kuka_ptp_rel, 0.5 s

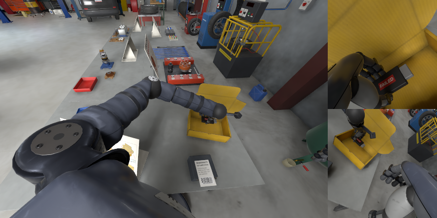R joints 75 85 -54 132 94 -70 13, 406 -272 1184, 0 0 -100, 82 58 0, 67, tips 15 6 124, 21 88 126, 4 88 125, -13 89 122, -28 90 109. L joints 76 17 -100 84 41 -80 102, 604 61 930, -1 0 -100, -91 -41 1, 36, tips 15 -22 124, 21 -73 125, 4 -73 125, -13 -73 121, -27 -69 109. Torso joints 790. Base. Head 36 49. Camera 114 45 1498, 53 38 -76, 58 -81 0

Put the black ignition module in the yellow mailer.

R: PTP_REL {A1 -0.09, A2 -0.08, A3 -0.09, A4 0.09, A5 -0.22, A6 0.08, A7 0.14}
L: PTP_REL {A1 -5.52, A2 -13.94, A3 0.25, A4 -22.80, A5 -1.68, A6 7.29, A7 -4.12}
L: GRIP(21.3)
L: SET_thumb({thumb_x 1.2, thumb_y 0.3, thumb_z -0.1})
SET_torso({t1 1.1})
